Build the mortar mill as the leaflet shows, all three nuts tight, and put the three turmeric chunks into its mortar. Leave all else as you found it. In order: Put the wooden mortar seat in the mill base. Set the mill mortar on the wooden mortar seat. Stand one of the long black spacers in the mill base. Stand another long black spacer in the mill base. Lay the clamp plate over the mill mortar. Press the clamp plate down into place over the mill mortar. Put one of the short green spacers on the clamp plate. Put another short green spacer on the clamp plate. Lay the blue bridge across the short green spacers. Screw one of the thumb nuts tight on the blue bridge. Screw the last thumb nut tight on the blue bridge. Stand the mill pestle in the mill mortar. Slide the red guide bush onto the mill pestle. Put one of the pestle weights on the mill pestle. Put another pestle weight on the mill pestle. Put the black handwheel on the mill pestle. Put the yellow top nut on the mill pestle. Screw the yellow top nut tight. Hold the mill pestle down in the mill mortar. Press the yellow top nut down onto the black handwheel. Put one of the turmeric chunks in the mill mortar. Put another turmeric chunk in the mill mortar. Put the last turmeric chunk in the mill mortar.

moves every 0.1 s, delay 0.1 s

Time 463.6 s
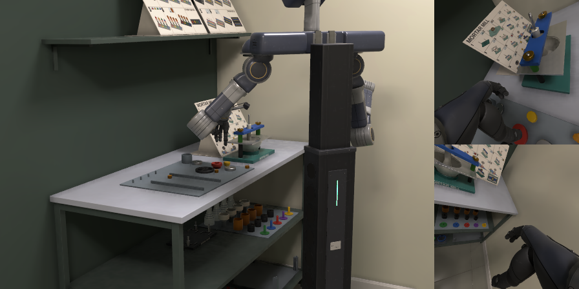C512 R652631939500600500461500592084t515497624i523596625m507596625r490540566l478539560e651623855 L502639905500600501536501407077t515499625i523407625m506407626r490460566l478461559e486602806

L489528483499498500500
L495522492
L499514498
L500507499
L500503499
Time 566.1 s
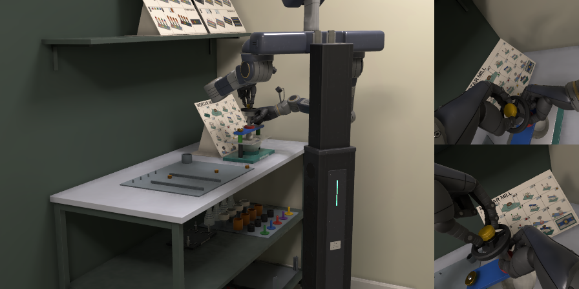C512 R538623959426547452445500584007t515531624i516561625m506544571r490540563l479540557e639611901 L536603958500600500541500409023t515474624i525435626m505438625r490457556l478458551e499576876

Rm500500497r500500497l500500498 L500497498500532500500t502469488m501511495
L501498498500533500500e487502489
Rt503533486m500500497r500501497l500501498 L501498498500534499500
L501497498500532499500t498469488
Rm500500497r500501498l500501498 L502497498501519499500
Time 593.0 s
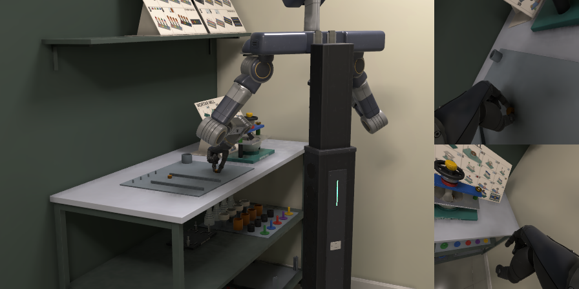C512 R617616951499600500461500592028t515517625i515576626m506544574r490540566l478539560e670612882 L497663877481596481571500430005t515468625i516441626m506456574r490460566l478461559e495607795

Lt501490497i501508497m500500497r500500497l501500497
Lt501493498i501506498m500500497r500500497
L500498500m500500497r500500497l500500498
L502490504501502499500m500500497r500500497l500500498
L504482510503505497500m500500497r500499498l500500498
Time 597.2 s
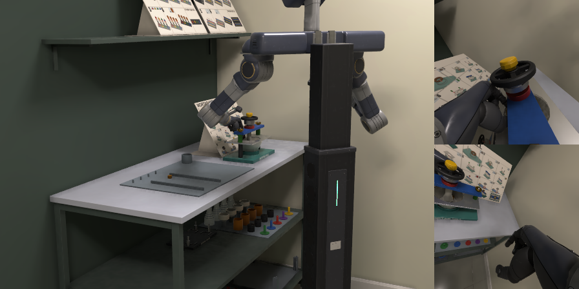C512 R617616951499600500461500592028t515517625i515576626m506544574r490540566l478539560e670612882 L528642962543589518475531408008t515470625i516439625m507456565r490457557l479459552e493599852

L494488496t500514500i499485500m500499504r500502504l500502503
L488477494t500511500m500500504r500500504l501503503
L482468489500499501500i500492500m499500504r500502506l501502503
L477465482499496501500m499501505l501501503e478488482
L473478471497491503500m500501505l500500502e476491470
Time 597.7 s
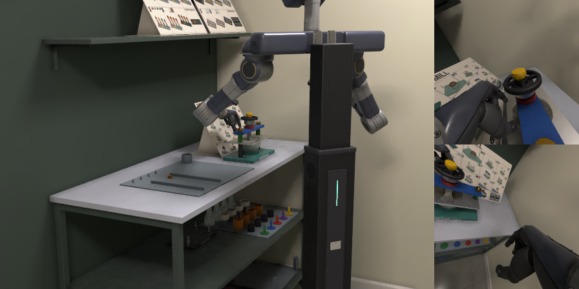C512 R617616951499600500461500592028t515517625i515576626m506544574r490540566l478539560e670612882 L522632958542589519476531408028t515483625i515423625m506456570r490459563l479462556e489596849

L470494461494487505500r500500502
L470504457493485505500l500500501
L471508456493484505500l500500501
L472510456493484506500l500500501
L472511457493484506500l500499501e500504461
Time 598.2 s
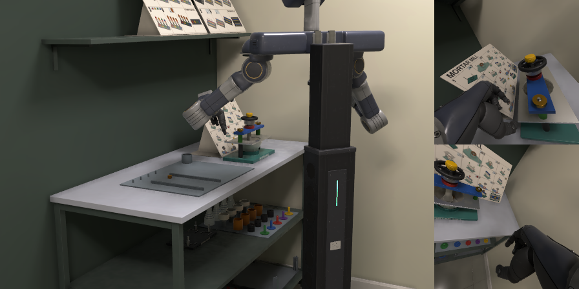C512 R617616951499600500461500592028t515517625i515576626m506544574r490540566l478539560e670612882 L505631936528594518500519402029t515483625i515423625m507457574r490460566l479462558e480596827

L472511457493484506500
L472511457492484506500
L472511457492484506500
L471511457492484507500
L471512457492484507500e512504471
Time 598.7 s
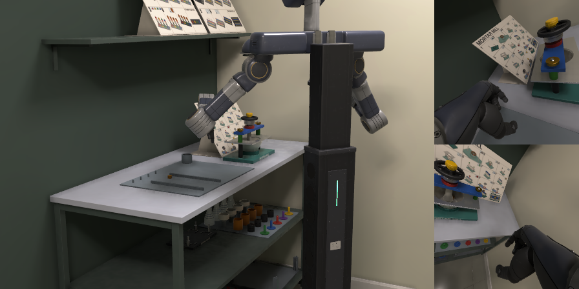C512 R617616951499600500461500592028t515517625i515576626m506544574r490540566l478539560e670612882 L489637913512598512529508405029t515483625i515423625m507457574r490460566l479461559e484600805

L471512457492484506500e512503473
L471511457492484506500e514503475
L471511457493484506500e515503477
L471512457493484506500e515502479
L471511458492484506500
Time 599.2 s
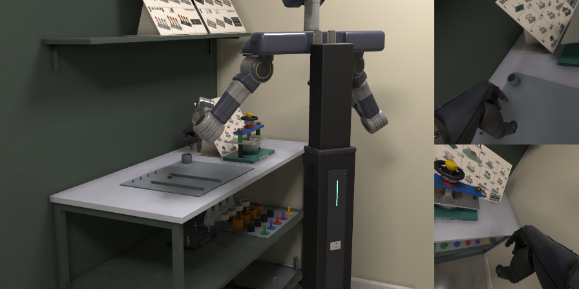C512 R617616951499600500461500592028t515517625i515576626m506544574r490540566l478539560e670612882 L472643888499600501557501418029t515483625i515423625m507457574r490460566l479461559e492602789

L471511458492484506500
L471511458493484507500e506494484
L472511458493484507500e492481483
L472511459493484506500e483473485
L475509464494486505500e482473489
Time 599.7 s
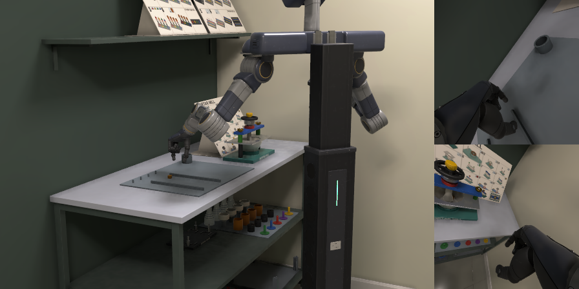C512 R617616951499600500461500592028t515517625i515576626m506544574r490540566l478539560e670612882 L455650865489598485580500439029t515483625i515423625m507457574r490460566l479461559e496599779

L480508471495489504500e484476494
L489509483497493502500e488485499
L496510493e492492502
L500507498499500501500e493495503
Le494494502
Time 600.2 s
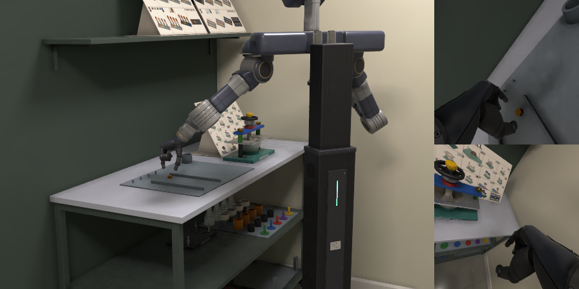C512 R616616951499600500461500592028t515517625i515576626m506544574r490540566l478539560e670612882 L448655854487597478587500452029t515483625i515423625m507457574r490460566l479461559e489588775

L501500500500500500500
hold
hold
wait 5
L502504499t500495500i500505500e497498501
L502509499e495497503
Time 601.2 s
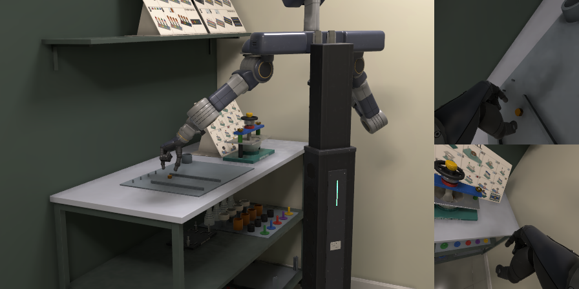C512 R616616951499600500461500592028t515517625i515576626m506544574r490540566l478539560e670612882 L448655854487596477587500451029t515483625i515423625m507457574r490460566l479461559e488587776

L501512499t500495500i500505500e495497504
L500512499t500495500i500505500e496498504
L501511499t500496500i500505500e498501503
L501508499t500495500i500505500
L501505500t500495500i500505500
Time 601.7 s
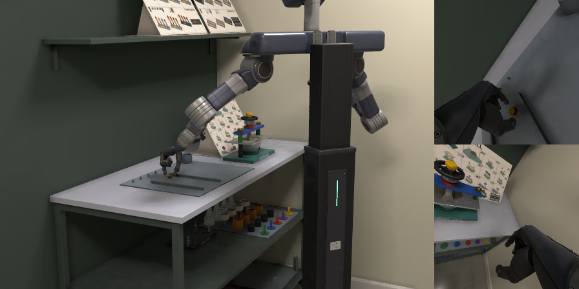C512 R616616951499600500461500592028t515517625i515576626m506544574r490540566l478539560e670612882 L448662854487596477587500451018t515476625i515431625m507457574r490460566l479461559e486586778

L500503500t500495500i500505500
L500501499t500495500i500506500
Lt500495500i501506500
Lt500495500i501506500
Lt500497500i500502500
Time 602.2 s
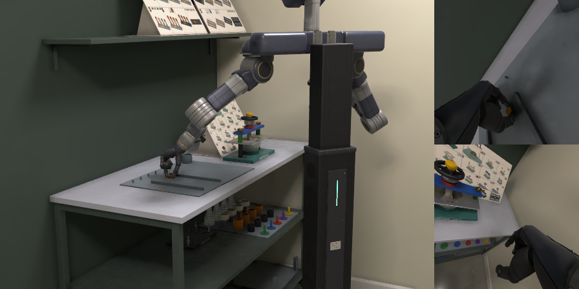C512 R616616951499600500461500592028t515517625i515576626m506544574r490540566l478539560e670612883 L448663854487597477587500451007t515469625i515438626m507457574r490460566l479461559e486587778

Lt500495498i500505498r500500499
Lt501491497i501510497m500500497r500500497l500500498
Lt501487495i502514495l501500497
Lm500500497r500500497
Lt501486496i502513495m500500497r500500497l501499498
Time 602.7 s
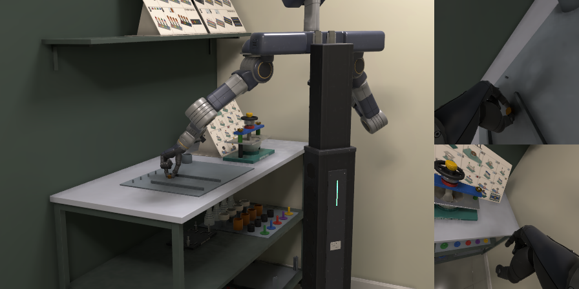C512 R616616951499600500461500592028t515517625i515576626m506544574r490540566l478539560e670612883 L448663854487596477587500451004t515468624i516441626m507457572r490460564l479461557e486587778

Lm500500497l500500498
L501498499t502486496m500500497r500500497l500500498
L502487500501500499500m500500497r500500497l500500498
L504476503501501499500
L513475517503507498500m500500497r499499497l500499498
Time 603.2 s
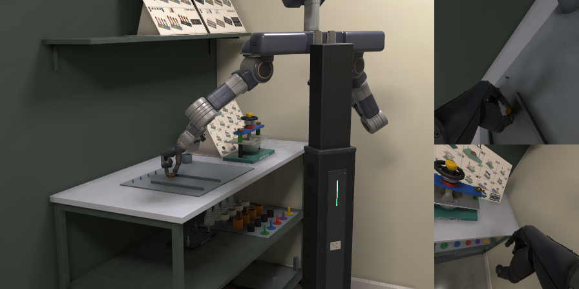C512 R616616951499600500461500592028t515517625i515576626m506544574r490540566l478539560e670612883 L448661854488597478587500451004t515467624i516441625m507456568r491460560l479460554e486586777

L523479532505513495500
L529483539506515494500m500500497l500499498e488493512
L530486541507516494500e487494515
L530487541507516494500m500499498r500499499l500499499e488496517
L530487541507516494500t502485495i502514495e488497519
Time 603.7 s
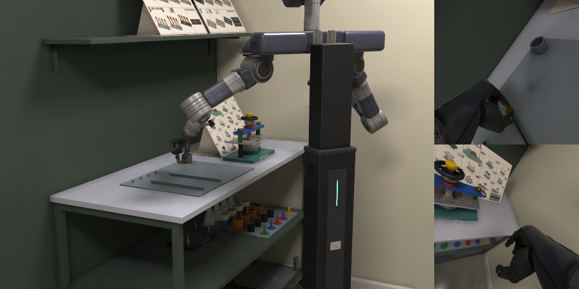C512 R617616951499600500461500592028t515517625i515576626m506544574r490540566l478539560e670612882 L460650871492599489574499433004t515467624i516441625m507456564r490459557l478459552e481582781

L530487540507516494500r500498499e488497521
L530487540507516494500e488497523
L529487541507516494500e488496525
L529487541507516494500e488495527
L529487540508516494500e489494529
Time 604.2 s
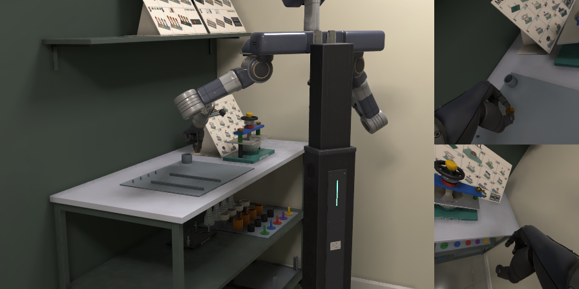C512 R617616951499600500461500592028t515517625i515576626m506544574r490540566l478539560e670612882 L477643895502600503550501413004t515467624i516441625m507455563r490457556l478458551e474580794

L529487540508516494500e489491531
L529487541507516494500
L529487541507516494500
L529487541507515494500
L529487541507515494500
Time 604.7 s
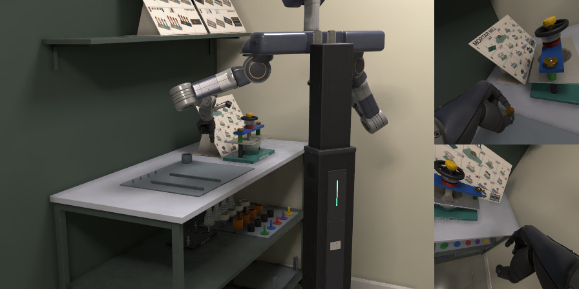C512 R617616951499600500461500592028t515517625i515576626m506544574r490540566l478539560e670612882 L493637919516598513522509403004t515467624i516441625m507455563r490457556l478458551e468575813

L529487541508516494500
L528488541508516494500
L528488541507516494500
L529488541507516494500
L529492540507515494500
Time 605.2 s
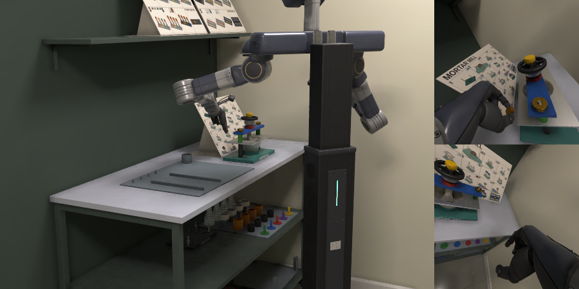C512 R617616951499600500461500592028t515517625i515576626m506544574r490540566l478539560e670612882 L509630943532593518493521403004t515467624i516441625m507455563r490457556l478458551e469574835

L529498536506513495500e528524538
L527511526505509497500e526519531
L523523516503505498500e523518521
L516526508e519516513
L511522504e514512508
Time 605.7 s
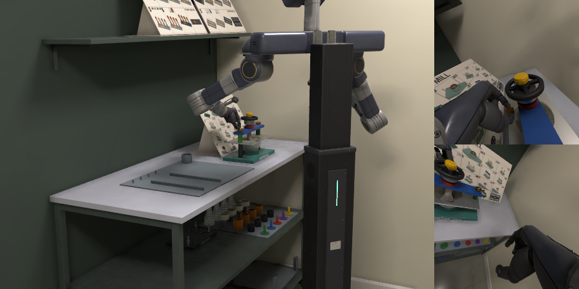C512 R617616951499600500461500592028t515517625i515576626m506544574r490540566l478539560e670612882 L525633961543588518475531408004t515467624i516441625m507455563r490457556l478458551e483587852

L508516502
L506512501
L504506500
L501502499
L500499499
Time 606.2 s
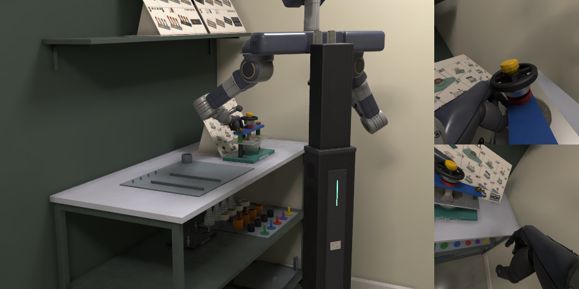C512 R617616951499600500461500592028t515517625i515576626m506544574r490540566l478539560e670612882 L529642963543588518475531408004t515467624i516441625m507455563r490457556l478458551e488591855

hold
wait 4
L499499498
hold
hold
hold
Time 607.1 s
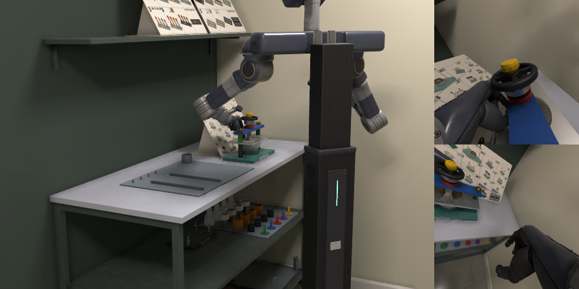C512 R617616951499600500461500592028t515517625i515576626m506544574r490540566l478539560e670612882 L529641963543588518475531408004t515467624i516441625m507455563r490457556l478458551e488591855

L501499499t501493498i501507498
L501500499t501500500i500501500
Lt500502500i500499500
Lt500502500i500497500
Lt500503500i500496500
L499497498t500507500i500492500m500500502r500501502l500501501
L495488497t500505500m500503504r500500504l500500503
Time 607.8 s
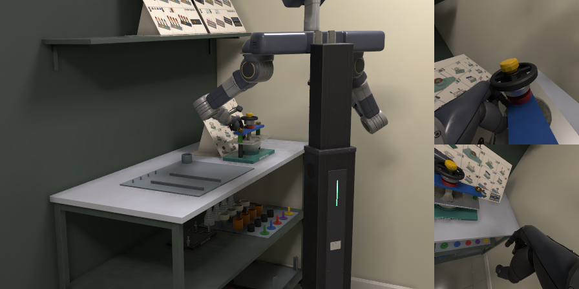C512 R617616951499600500461500592028t515517625i515576626m506544574r490540566l478539560e670612882 L529642963543588518475531408009t515470624i516438626m507455563r490457556l478458551e488591855

L489477494m500501507r500501503l500501503
L484466492m499500506r500502506l501502506e482482492
L482457491m499500506r500502505e480477493
L483452491m499500505r500501505e481475493
L486451492m500500502r500500502l500500502e483474494
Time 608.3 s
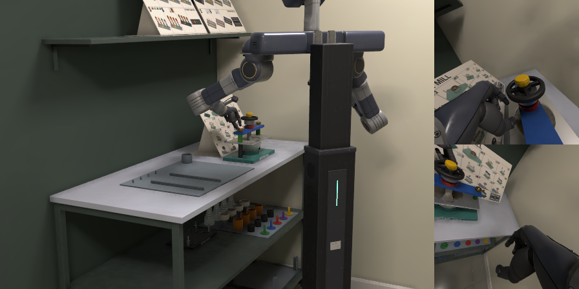C512 R617616951499600500461500592028t515517625i515576626m506544574r490540566l478539560e670612882 L522627960543588519475532408017t515475624i516431626m506457571r490460563l479461557e481584851

L489456494i499500500m500499502r500500502e487476497
L493463496e491480498
L496473497
L497483498
L498492498
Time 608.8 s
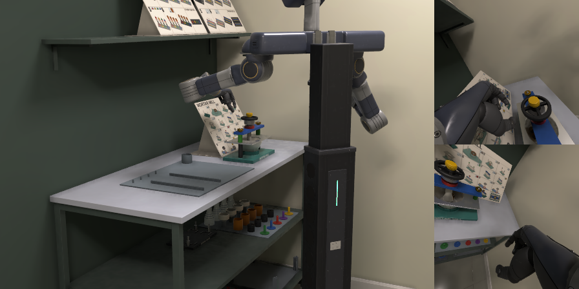C512 R617616951499600500461500592028t515517625i515576626m506544574r490540566l478539560e670612882 L517606958543588519475531408017t515475624i515430626m506456574r490460566l478461559e474572848

L499496498
hold
L501499499
hold
hold
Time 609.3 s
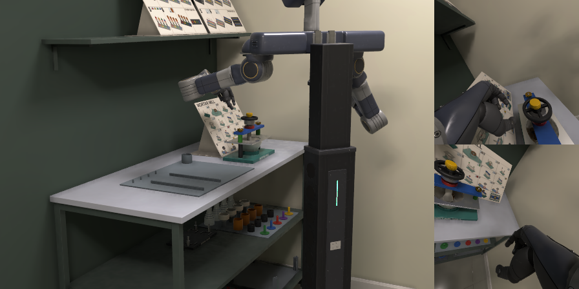C512 R617616951499600500461500592028t515517625i515576626m506544574r490540566l478539560e670612882 L516603957543588518475531408017t515475624i515430626m506456574r490460566l478461559e473571848

hold
hold
hold
L500500499
hold
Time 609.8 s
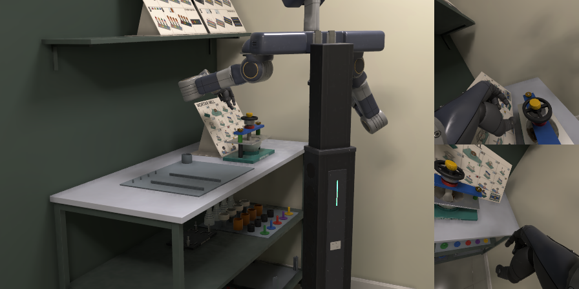C512 R617616951499600500461500592028t515517625i515576626m506544574r490540566l478539560e670612882 L516603957543588518475531408017t515475624i515430626m506456574r490460566l478461559e473571848

L501500499
hold
hold
hold
hold
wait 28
done
